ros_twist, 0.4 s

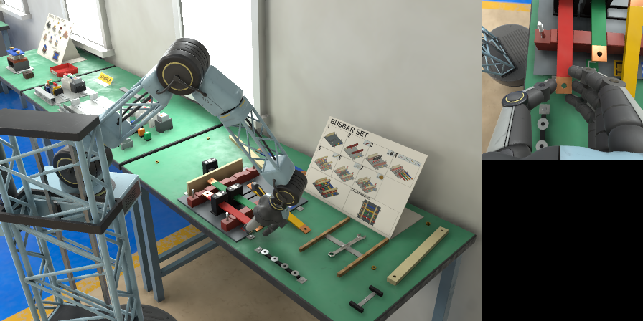R 181 -518 48, 33 44 -83, 81 -59 1, 25, tips 0 -23 175, 30 18 176, 0 26 178, -30 17 176. Base. Camera -1123 -823 1066, 84 23 -49, 24 -97 -4

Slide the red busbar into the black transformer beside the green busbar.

twist: {linear: {x: 0.009, y: 0.014, z: 0.001}, angular: {x: 0.00, y: 0.00, z: 0.00}}
gripper: {position: 0.010}
thumb: {thumb_x: 0.000, thumb_y: -0.005, thumb_z: 0.003}
index: {index_x: 0.000, index_y: 0.002, index_z: 0.003}
middle: {middle_x: 0.000, middle_y: 0.003, middle_z: 0.000}
ring: {ring_x: 0.000, ring_y: 0.003, ring_z: 0.002}
cmd_vel: {linear: {x: 0.000, y: 0.000}, angular: {z: 0.000}}
